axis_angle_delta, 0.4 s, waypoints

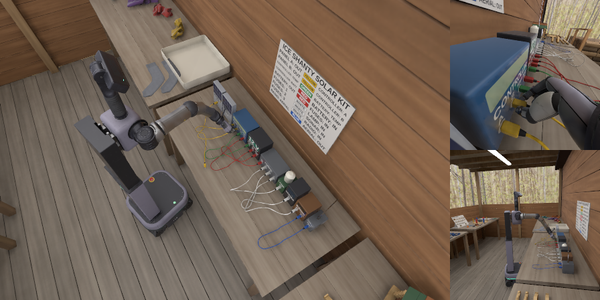R 612 -281 851, 62 -27 -74, -40 -92 0, 1, tips 8 30 103, 13 49 106, 6 38 53, -8 37 46. Base. Camera -215 -951 2340, 38 35 -86, 69 -72 1

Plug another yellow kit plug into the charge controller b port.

position: -0.4 0.0 -0.1; rotation: -0.12 -0.81 0.57 0.4; gripper: 0.0; thumb: 0.6 2.0 -0.8; index: 0.5 -2.5 -1.3; middle: 0.0 0.0 0.0; ring: 0.0 0.0 0.0
base: 0.0 0.0 0.0
